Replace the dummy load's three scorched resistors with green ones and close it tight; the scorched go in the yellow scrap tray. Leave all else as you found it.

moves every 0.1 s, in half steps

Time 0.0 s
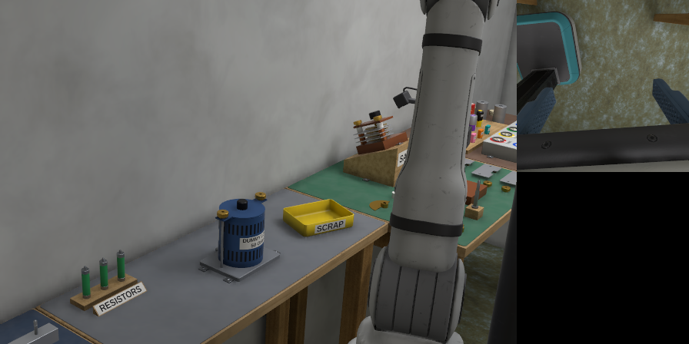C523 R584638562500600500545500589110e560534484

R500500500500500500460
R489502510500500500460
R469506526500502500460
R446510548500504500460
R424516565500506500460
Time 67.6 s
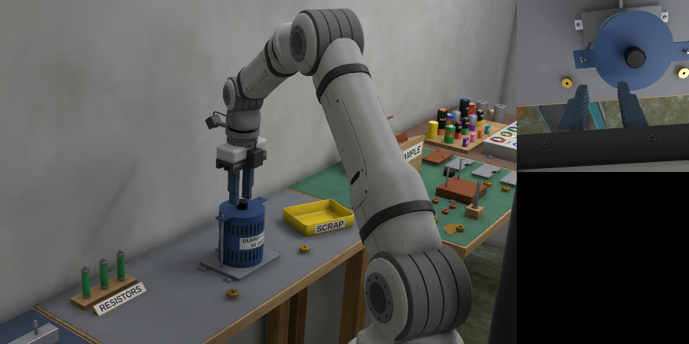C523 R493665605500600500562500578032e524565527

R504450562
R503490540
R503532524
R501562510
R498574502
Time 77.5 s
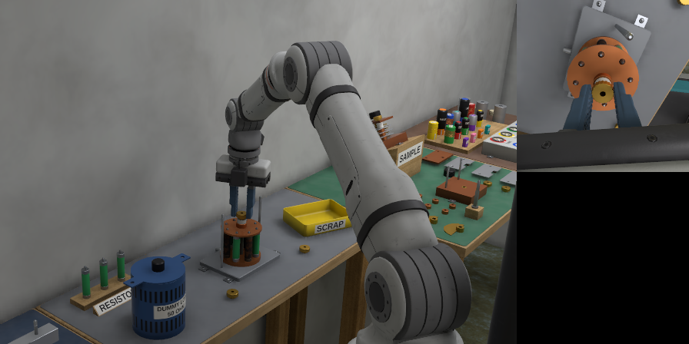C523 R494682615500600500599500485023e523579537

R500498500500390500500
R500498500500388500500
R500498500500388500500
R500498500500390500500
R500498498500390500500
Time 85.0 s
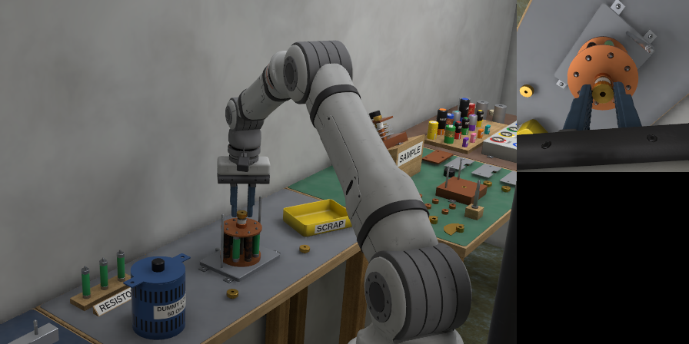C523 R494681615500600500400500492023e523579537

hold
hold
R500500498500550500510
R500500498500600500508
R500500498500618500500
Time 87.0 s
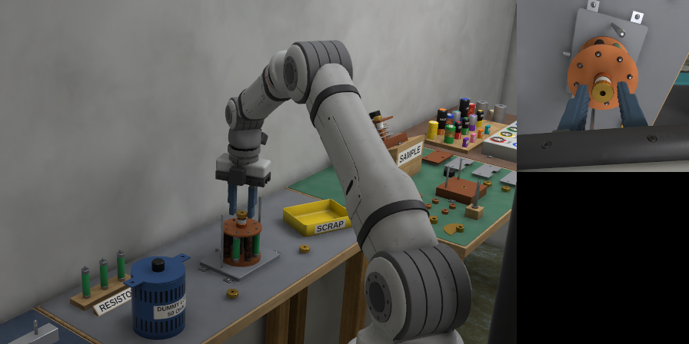C523 R494681615500600500589500455031e523579537

R500500500500618500500
R500500500500618500500
R500500500500618500500
R500500498500620500500
R500498500500620500500
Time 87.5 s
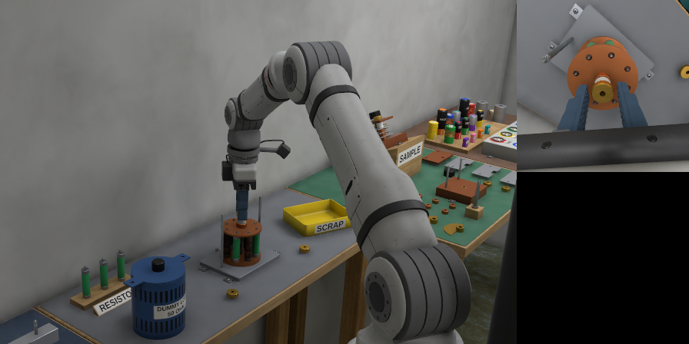C523 R494681615500600500499500400031e523579537

R500498500502618500500
R500500500502618500500
R500500500500610502484
R502500500500566502500
R502500500500512500500
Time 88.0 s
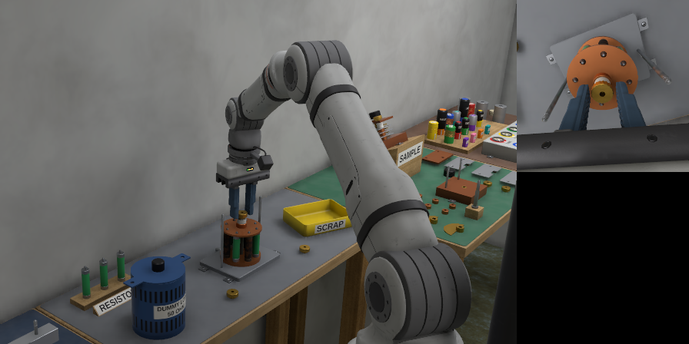C523 R494681615500600500418500443025e523578537

R500498500500450500500
R500498498500404500500
R500498498500386500500
R500498498500382500500
R500498498500382500500
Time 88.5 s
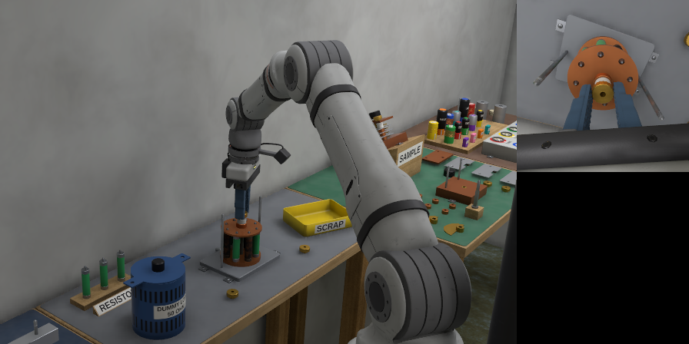C523 R494681615500600500484500401023e523579537

R500498498500382500500
R500498498500382500500
R500498498500380500500
R500498498502380500500
R500500498502382500500
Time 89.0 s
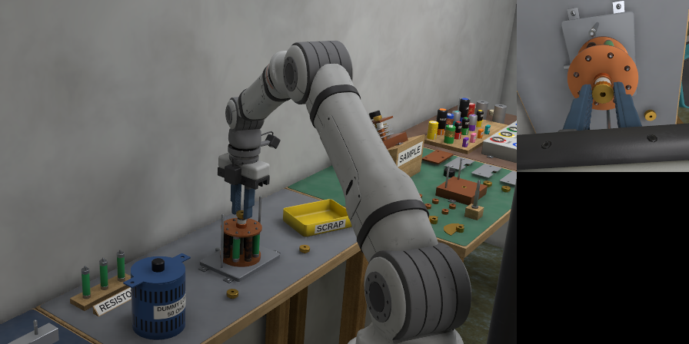C523 R494681615500600500582500443023e523579537

R500500498500382500500
R500498498500382500500
R500498498500382498500
R500498498500382498500
R500500498500382498500
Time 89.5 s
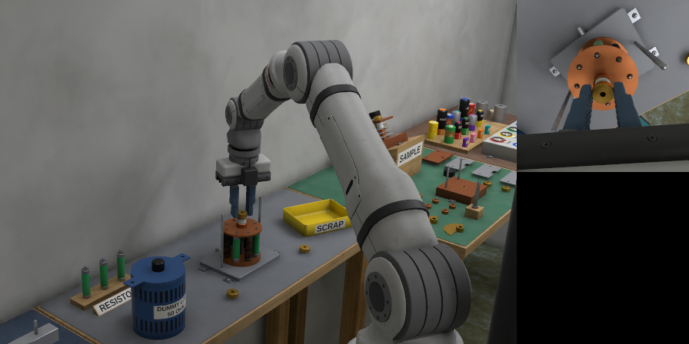C523 R494681615500600500592500538023e523578537

R500500498500382498500
R500500498500380498500
R500500498500380498500
R500500498500382500500
R500500498500382500500
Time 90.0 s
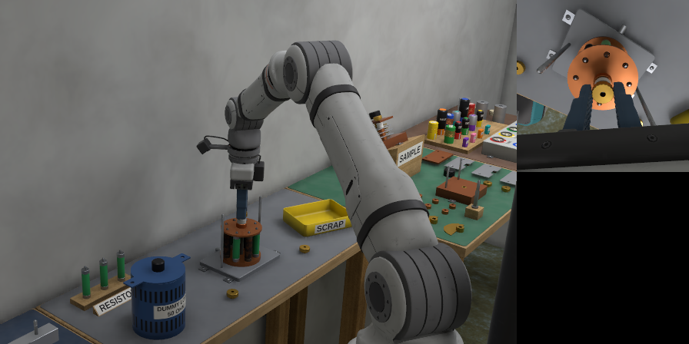C523 R494681615500600500506500600023e523579537

R500500498500382500500
R500500498500382500500
R500500498500382500500
R500500498500382500500
R500500498500380500500
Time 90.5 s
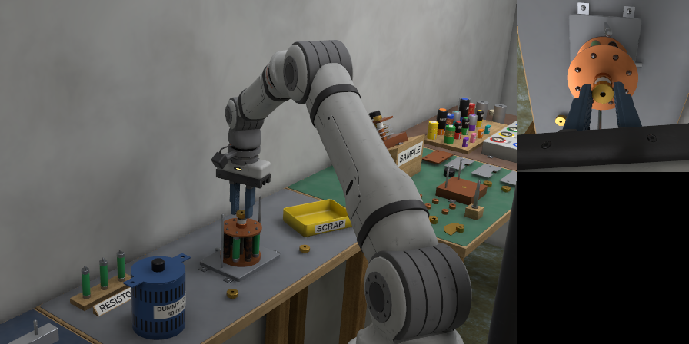C523 R494681615500600500408500540023e523578537

R500500498500388500500
R500500500500432500500
R500500500500476500500
hold
hold
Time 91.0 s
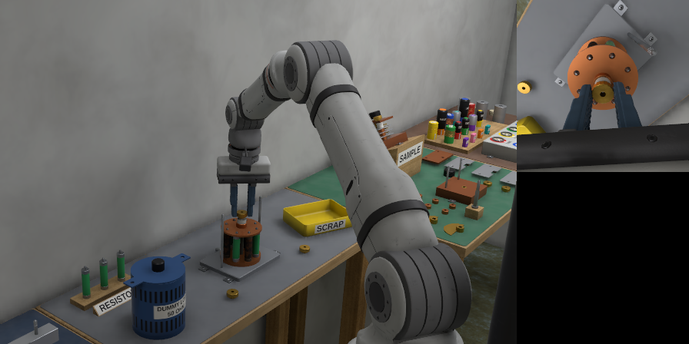C523 R494681615500600500401500487023e523579537

hold
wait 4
R500500500500550500510
R500500500500600500508
R500500500500618500500
R500500500500618500500
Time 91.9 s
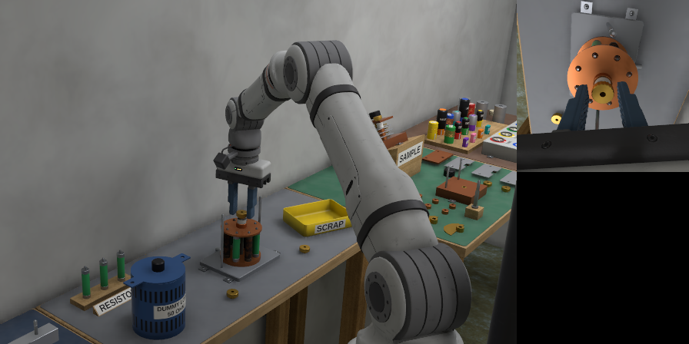C523 R494681615500600500416500554031e523579537

R500500500500618500500
R500500500500618500500
R500500500500620500500
R500500500500620500500
R500500500500618500500
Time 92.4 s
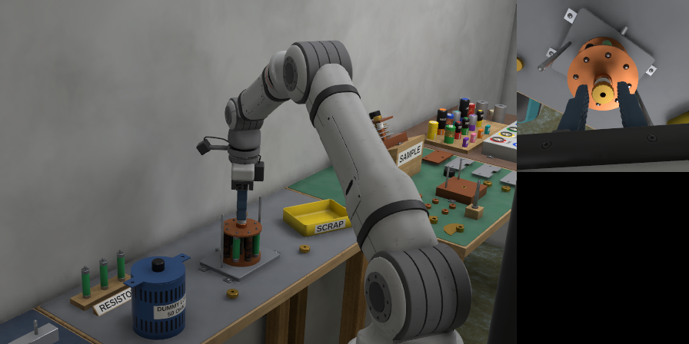C523 R494681615500600500512500599031e523579537

R500498500500618500500
R500498498500620500500
R500500498500620500500
R500500500500618500500
R500500500500618500500
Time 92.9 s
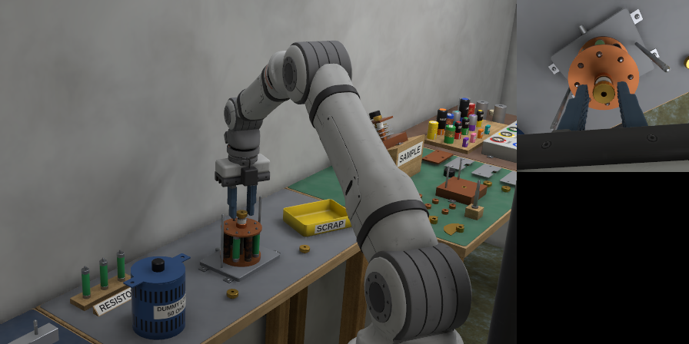C523 R494681615500600500591500542031e522579537

R502500500500618502500
R502500500500620502500
R500498500500620500500
R500500500500618500500
R500500500500618500500
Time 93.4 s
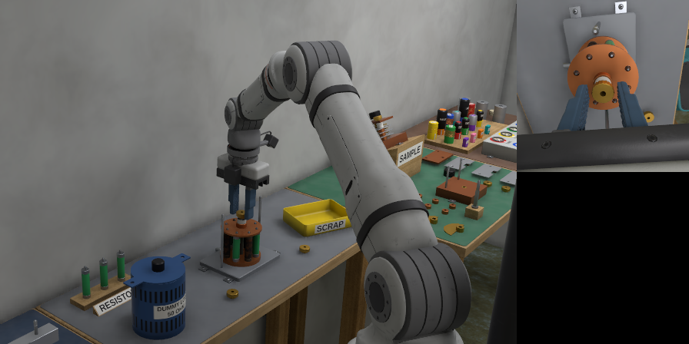C523 R494681615500600500570500429031e523579537

R500498500500620500500
R500498500500620500500
R500500500500618502500
R500500500500618502500
R500500500500618500500
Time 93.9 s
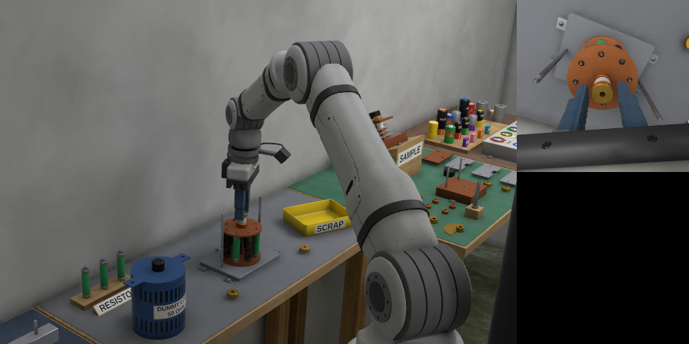C523 R494681615499600500477500403031e523579537

R500500500500618500500
R500500500500610500484
R502498500500566500500
R500498500500512500500
R500500500500452500500
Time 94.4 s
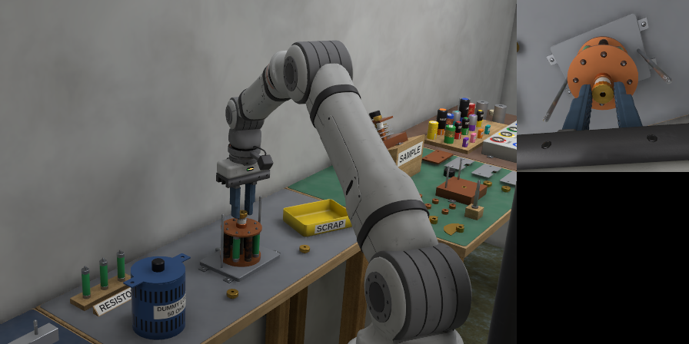C523 R494681615500600500422500438024e523579537

R500500500500404500500
R498500500500384500500
R498500500500382500500
R498498500500382500490
R498498498502382500500
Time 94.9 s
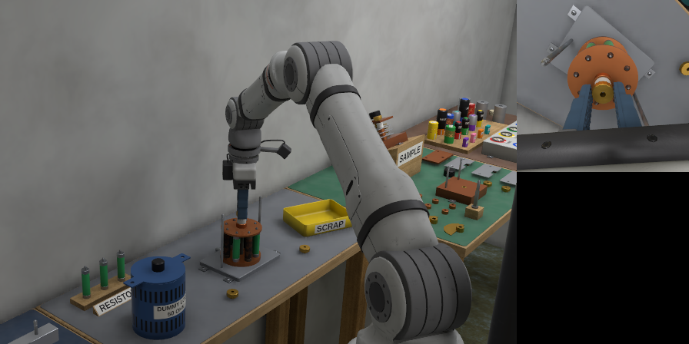C523 R494681615500600500518500402023e523579537

R498498498502382500500
R498498498500382500500
R500498498500380500500
R500498498500380500500
R500498498500382500500
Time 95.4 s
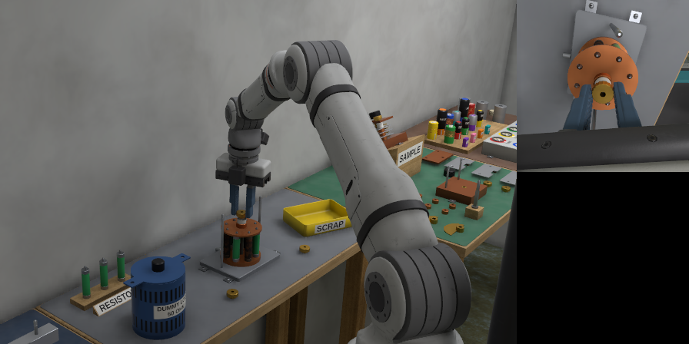C523 R494681615500600500596500473023e523578537

R500498498500382500500
R500498498500382500500
R500496498500382500500
R500496498500382500500
R500496498500382500500
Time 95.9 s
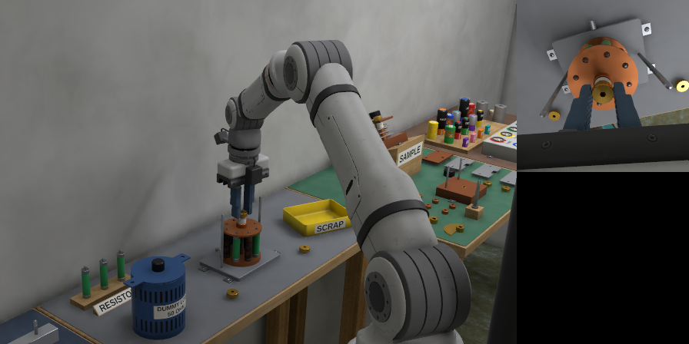C523 R494681615500600500567500574023e523578537

R500496498500382498500
R500496498500380498500
R500496498500380500500
R500496498500382500500
R500496500500382500500
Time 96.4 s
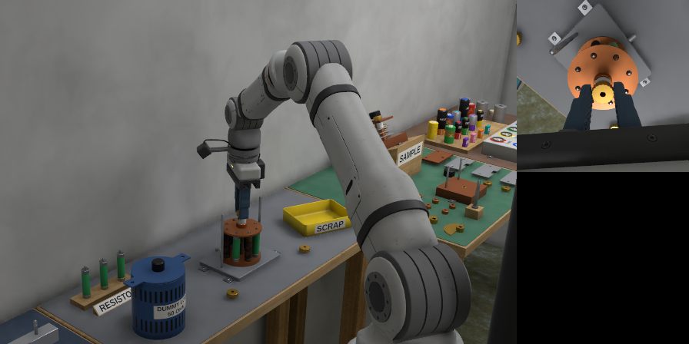C523 R494681615500600500462500593023e523578537

R500494500500382500500
R500494500500382500500
R500494500500382500500
R500494500500382500500
R500494500500390500500
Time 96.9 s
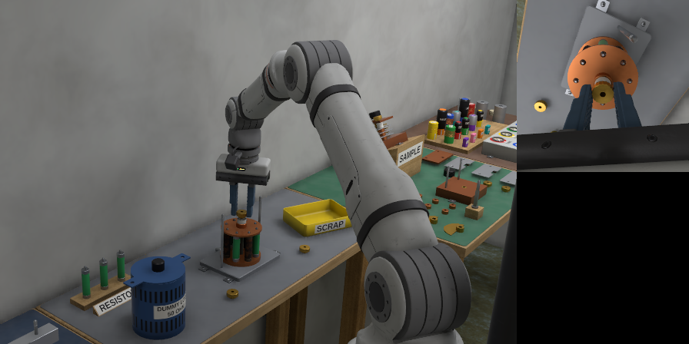C523 R494681615500600500400500508023e523578537

R500494500500430500500
hold
R500494500500496500500
hold
hold
R500498500
hold
hold
hold
R500500500
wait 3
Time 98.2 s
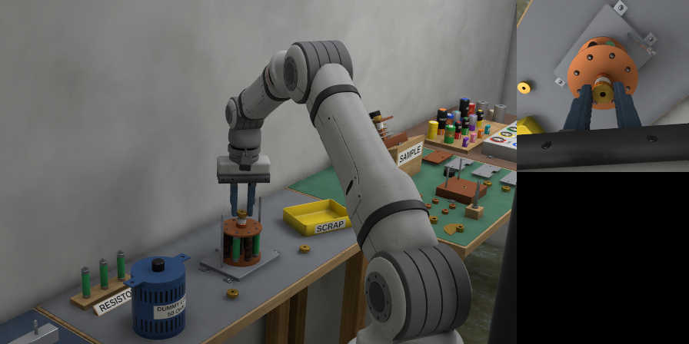C523 R494681615500600500401500487023e523579537

R500498500500508500510
R500498500500550500509
R500496500500594500500
R500496498500614500500
R500498498500618500500
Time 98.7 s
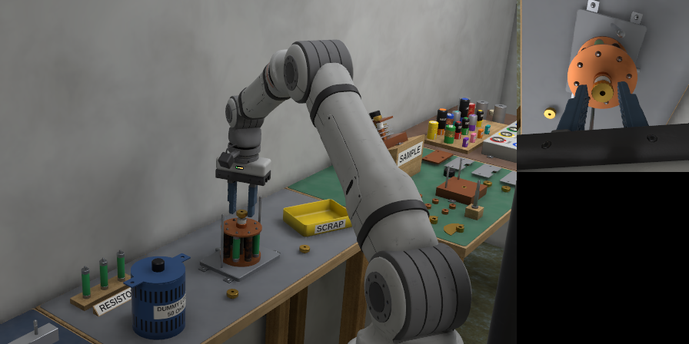C523 R494680615500600500410500544032e523578537

R500500500500620500500
R500500500500620500500
R500500500500620500500
R500500500500618500500
R500500500500618500500
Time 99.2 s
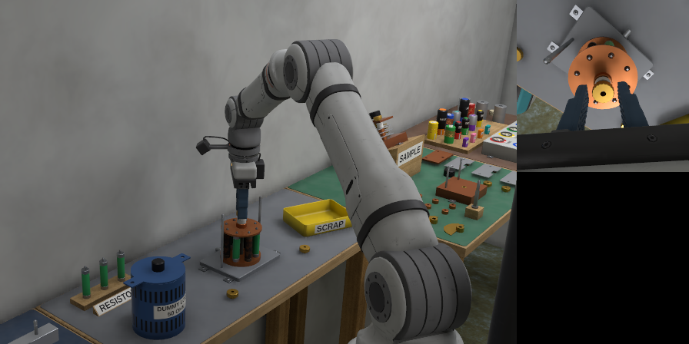C523 R494680615500600500501500600032e523578537

R502502500498618500500
R502500500498620500500
R500500500500620500500
R500500498500618500500
R500500498500618500500
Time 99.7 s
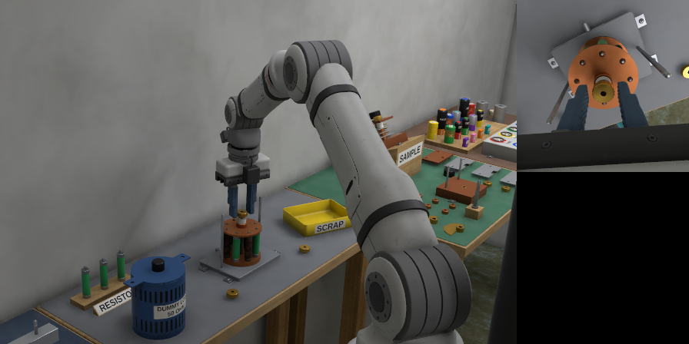C523 R494680615500600500590500543032e523578537

R500500500500620500500
R500500500500620500500
R500500500500618500500
R500500500500618500500
R500500500500618500500
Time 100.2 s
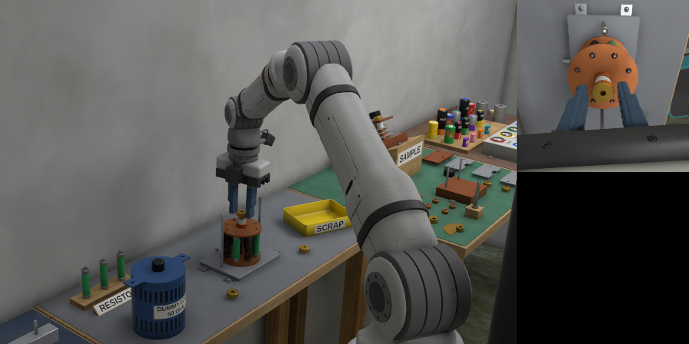C523 R494681615500600500578500437032e523579537

R500500500500618500500
R500500500502620500500
R500500500502620500500
R500500500500618502500
R502500500500618502500
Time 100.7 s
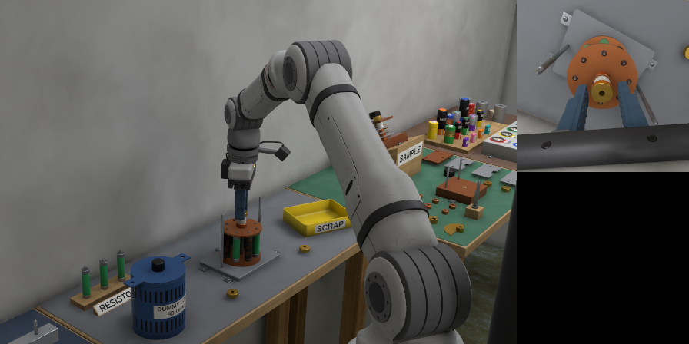C523 R493681615500600500477500403032e523579537

R502500500500620500500
R500500500500610500484
R498500500500566500500
R500500500500512500500
R500498500500450500500
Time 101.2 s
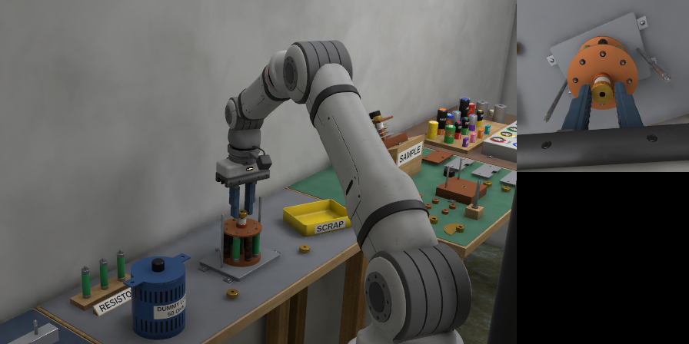C523 R494681615500600500419500442024e523579537

R500498498500404500500
R500498498500384500500
R500498498500382500500
R500498498500382500490
R500498498500382500500
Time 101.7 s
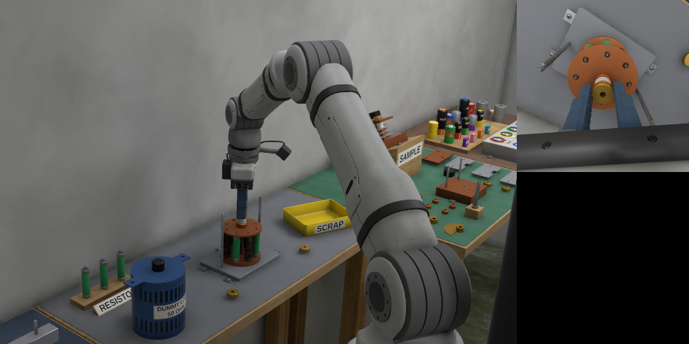C523 R494681615500600500507500400024e523578537

R500498498500382500500
R500498500500382500500
R500496500500380500500
R500496500500380500500
R500496500500382500500
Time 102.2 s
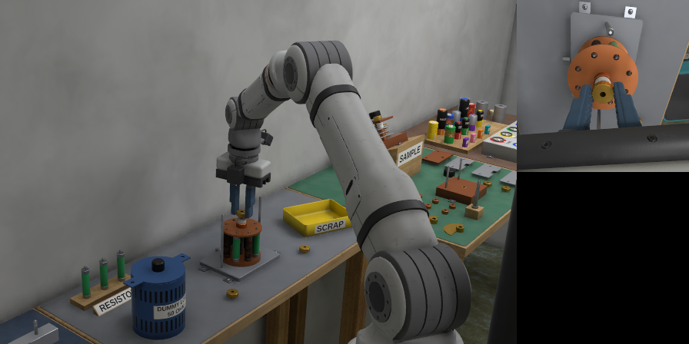C523 R494681615500600500593500462023e523579537

R500496500500382500500
R500496500500382500500
R500496500500382500500
R500496500500382500500
R500496500500382500500
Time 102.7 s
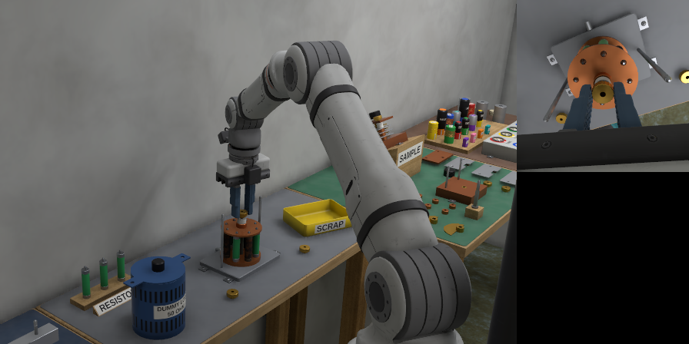C523 R494681615500600499575500566023e523579537

R500496500502382500500
R500494500502382500500
R500494500500380500500
R500494498500380500500
R500494498500382500500
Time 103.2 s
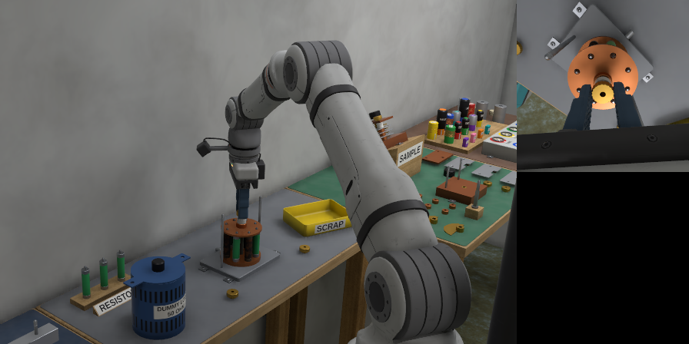C523 R494681615500600500473500596023e523578537

R500494498500382500500
R500500500500382500500
R500500500500382500500
R500500500500382500500
R500498500500390500500
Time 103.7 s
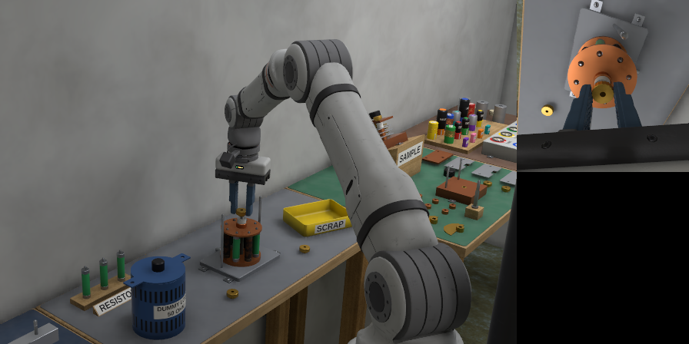C523 R494680615500600500404500529023e523578537

R500500500500430500500
hold
hold
hold
R502482500500504500500
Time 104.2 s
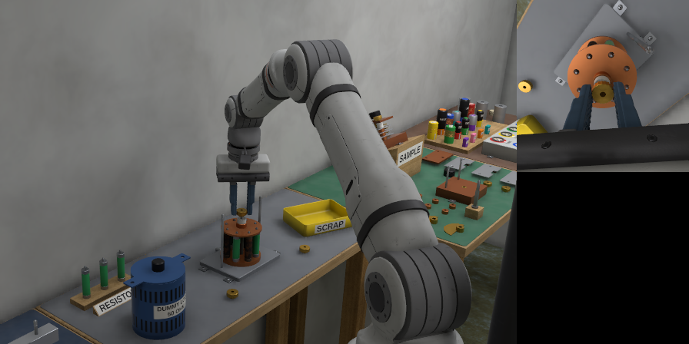C523 R494680615500600500401500488023e523578537

R502460500500510500500
R510434503500528500500
R521422509500550500500
R543446522500576500500
R563482532500594500500
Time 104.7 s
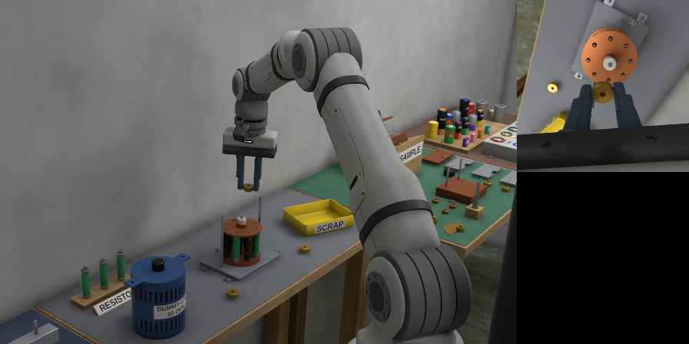C523 R499665617500600500403500525023e526573535

R580520542500602500500
R589546547500604500500
R593558548500606500500
R593560548500606500500
R591562546502606500500
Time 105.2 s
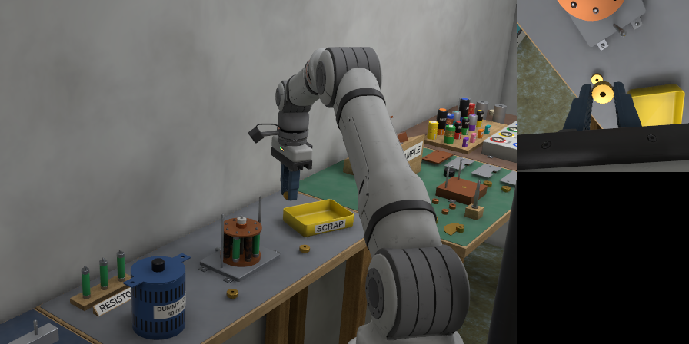C523 R523676630500600499468500595023e538583544

R589566545502604500500
R580578542500602500500
R567592535500594500500
R543594522500572498500
R522582511502548498500
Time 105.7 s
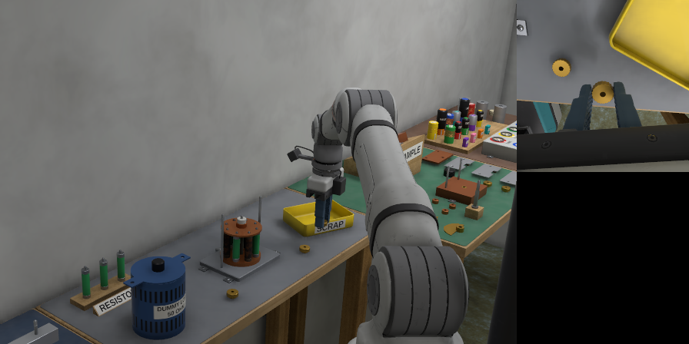C523 R542699639500600499552501585023e547604553

R506560503502526500500
R502538502500510500511
R500518500500504500500
hold
hold
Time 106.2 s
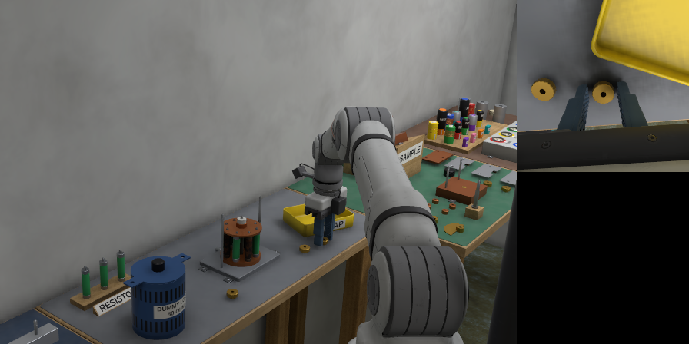C523 R543709640500600500563500578034e547611555

hold
hold
R500474500
R500446498
R496416497
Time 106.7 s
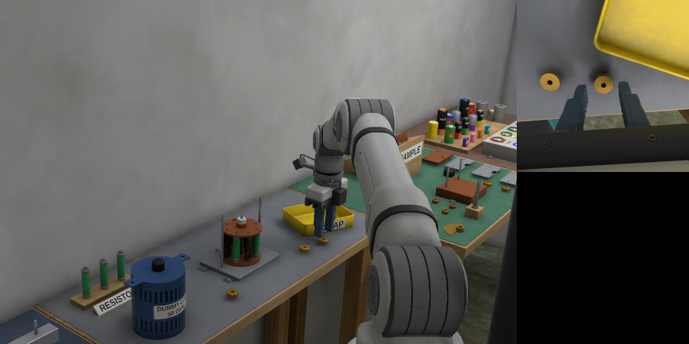C523 R543701639500600500563500578034e547607554

R485400492
R454406476
R424422460
R407430452
R403434450
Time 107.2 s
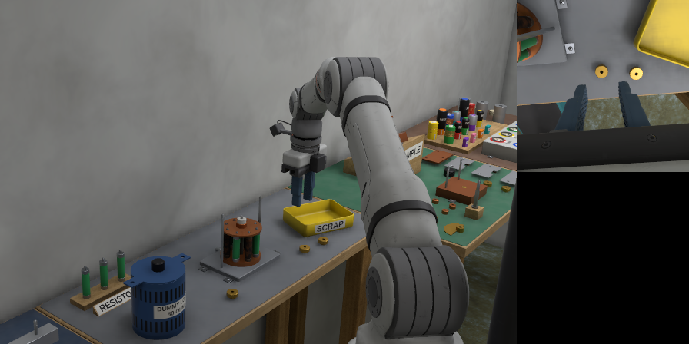C523 R528680632500600500563500578034e540586546

R403436450
R403436450
R405438450
R411442451
R426464461
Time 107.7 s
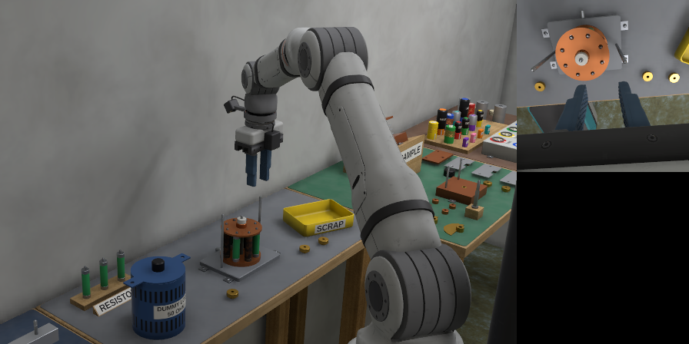C523 R500662618501600500563499578034e528572535

R444496471
R468544484
R487584494
R496600501
R498594502
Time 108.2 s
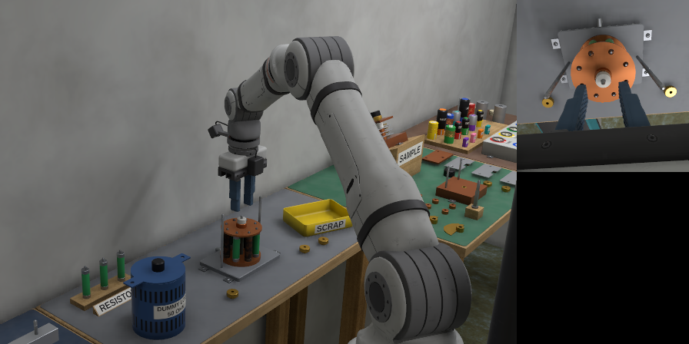C523 R494679615501600500563500578034e523577536

R500570500
R502544500500500502475
R502520500
hold
hold
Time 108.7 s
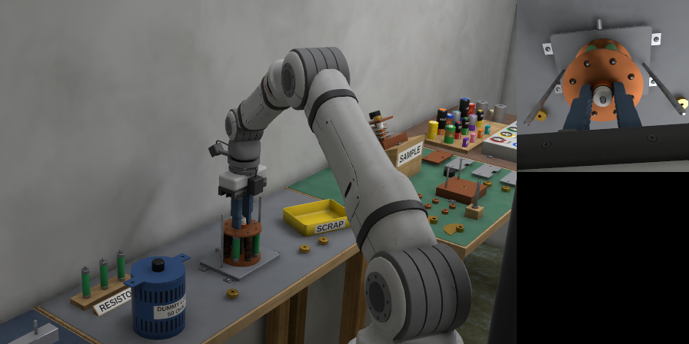C523 R494687615500600500563500578024e522582539

hold
hold
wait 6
R500480500
R500460500
R500436498
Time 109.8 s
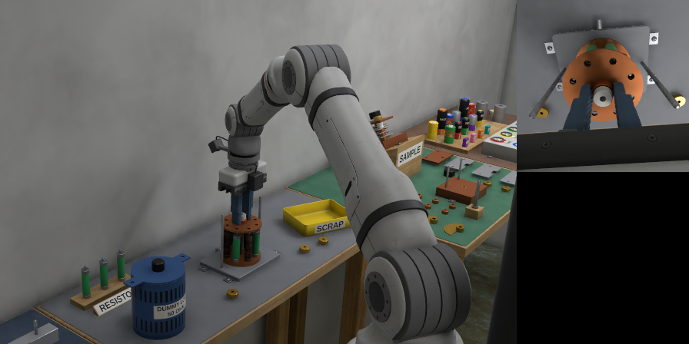C523 R494683615500600500563500578023e523580538

R500420498
R497410496
R493418491
R478448475
R460480455
